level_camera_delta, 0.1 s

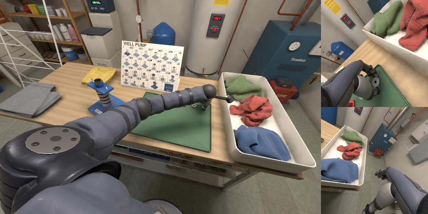R 537 311 107, 0 100 0, 59 0 81, 96, tips 15 -12 123, 21 106 124, 4 106 125, -13 107 122, -28 104 102. L 266 563 523, 0 100 0, -39 0 -92, 22, tips 15 -27 124, 24 -64 126, 7 -65 126, -10 -40 63, -21 -39 57. Base. Head 36 47. Camera 585, 0 73 68, 100 0 0

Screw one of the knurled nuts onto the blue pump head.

R500500500 L499482500500500500485t501491498i499506498m500505498r500500498l501500497 B500500500 E500500
